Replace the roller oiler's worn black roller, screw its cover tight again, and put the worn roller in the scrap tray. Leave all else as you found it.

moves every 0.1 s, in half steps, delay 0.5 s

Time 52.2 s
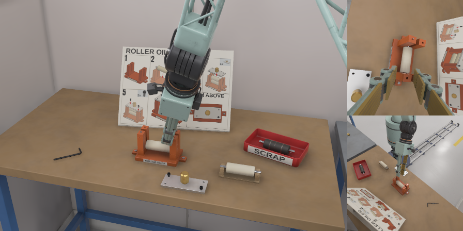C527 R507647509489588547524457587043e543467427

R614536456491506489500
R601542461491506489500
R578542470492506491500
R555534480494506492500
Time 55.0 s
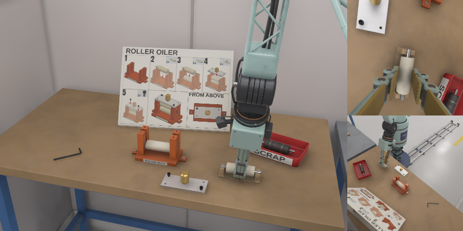C527 R553669496503593536526464590031e558474445

R464440516
R449446521504502498500
R441452528506502500500
R432458531507500498500
R421462537507498498500
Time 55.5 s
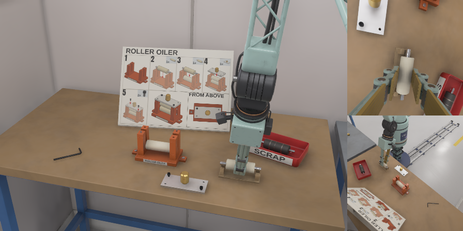C527 R551661497503593537526464590031e560468438

R409464542
R399472547506500500500
R395478549508500499500
R394486550510498501500
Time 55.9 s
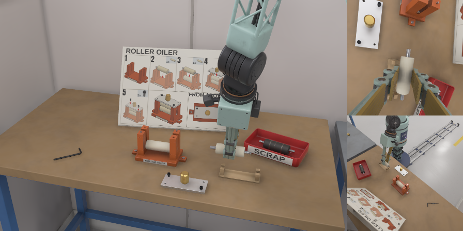C527 R539651502505592539526461588031e555464429

R394490550510498501500
R401500548510498501500
R409508545510498501500
R428510535510498501500
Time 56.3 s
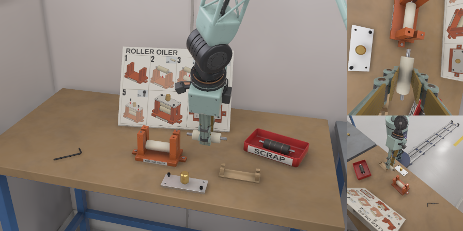C527 R521646510506591542525458587031e544466427

R448510526509498502500
R474506514
hold
R501498501501500501500
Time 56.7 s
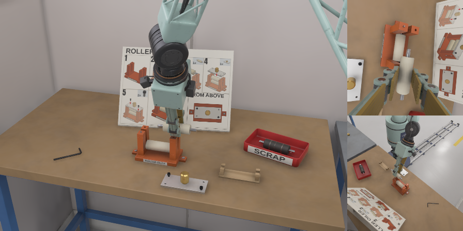C527 R499645519508589546524454585031e532474429

hold
hold
R503512500
R501522499
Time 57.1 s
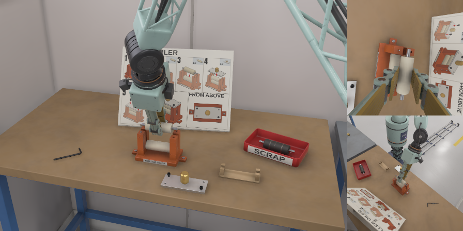C527 R490647524508587549524450583031e527477430

R503526500
R501520499
R500522500
R500528500
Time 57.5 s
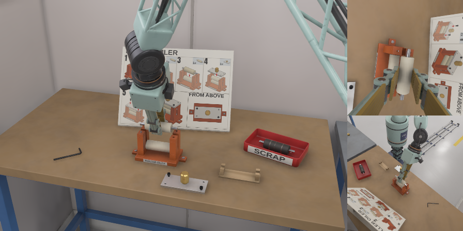C527 R490647524507586550524450583031e527477431

R500528500
R500522500
hold
hold
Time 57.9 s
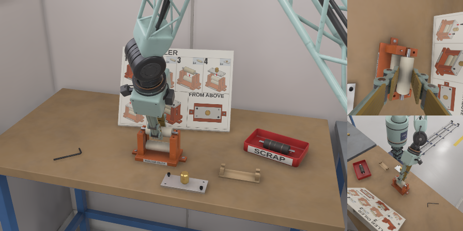C527 R490652524508586550524450583031e525480433

hold
hold
R500500500500500500511
hold
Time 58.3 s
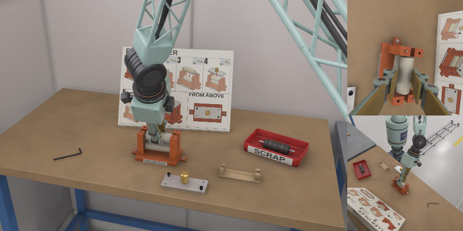C527 R490658524508586550524450583031e523483435

hold
hold
R500496497
R498478487
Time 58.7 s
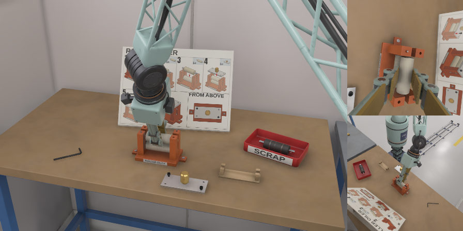C527 R490658524507586550524450583031e523483435

R497458473501496499500
R502450459499484492500
R510458450499468480500
R518478446498448469500
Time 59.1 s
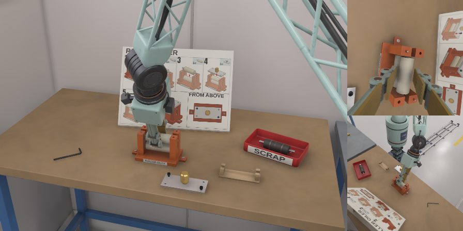C527 R490658524507586550524450583042e523483435

R528498442498434460500
R534512437499428456500
R536514433499426456500
R538516430497426455500
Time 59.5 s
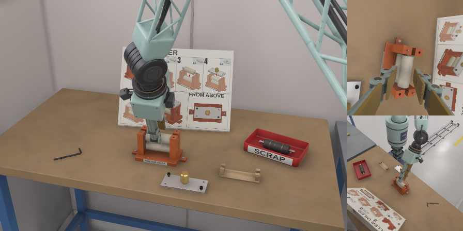C527 R491648516507586551510449585042e526475427

R541522430497426455500
R540526428496428456500
R537528431496430456500
R532530443496434459500
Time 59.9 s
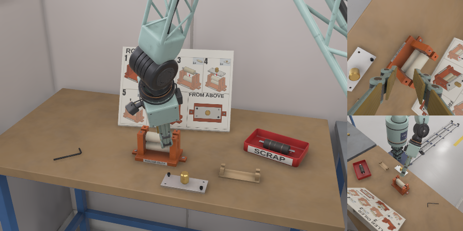C527 R496649505505584554460452578042e527471421

R526532453498442463500
R521526468497456470500
R513520477496468480500
R508510488496484489500
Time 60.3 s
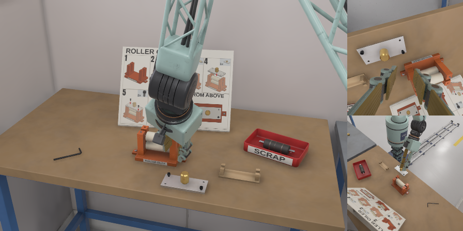C527 R505653490501583556413474541042e527470418

R503504497
hold
hold
R501514511
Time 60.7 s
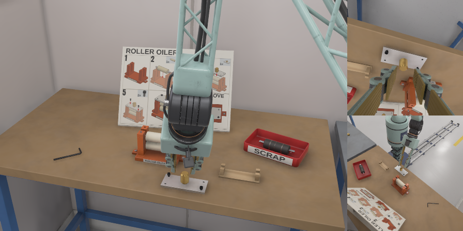C527 R510659480499583555400499500042e524472420

R503530521
R503538527
R500536524
R500530518
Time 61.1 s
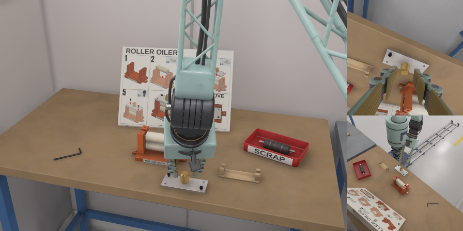C527 R510659480500584554400500499042e524472420

R499524513
R501512508501500501500
hold
hold
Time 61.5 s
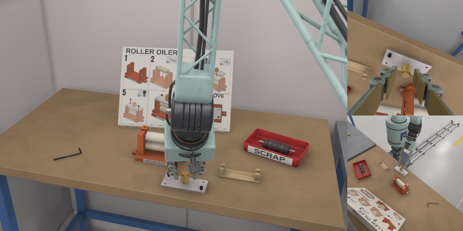C527 R510665484500584554400501499042e521478427

R499498499500500500460
R500500500500500500460
R500500500500500500460
R500500500500500500467
